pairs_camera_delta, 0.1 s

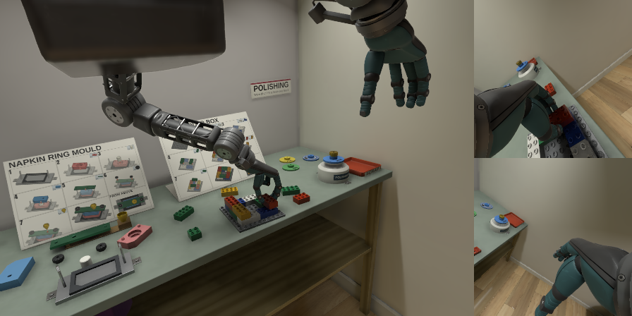R 267 -95 445, 9 94 32, 86 -24 45, 96, tips 15 -12 123, 21 106 124, 4 106 125, -13 107 122. L 98 125 787, 10 94 31, -90 22 -37, 27, tips 16 -25 124, 23 -67 125, 7 -67 125, -10 -43 56. Base. Camera 430, -9 -94 -32

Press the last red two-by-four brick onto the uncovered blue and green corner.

L: position x=+0 y=+3 z=+1 grip=-15 thumb thumb_x=+1 thumb_y=-17 thumb_z=-5 index index_x=-1 index_y=+7 index_z=-2 middle middle_x=+0 middle_y=+8 middle_z=-3 ring ring_x=+0 ring_y=+0 ring_z=+0 | base forward=+0 left=+0 turn_left=+0.0
